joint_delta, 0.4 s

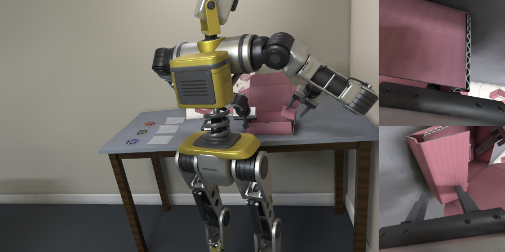R joints 18 49 -32 106 75 -61 25, 434 -176 82, 26 59 -77, -13 81 57, 59. L joints 53 20 -102 107 8 -92 107, 404 44 28, 67 11 -74, -14 99 1, 9. Torso joints 470. Base. Camera -883 -475 571, 77 53 -35, 50 -85 -17

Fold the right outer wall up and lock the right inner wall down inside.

R513459425571255470644491 L498496496491496501501498 B500500500
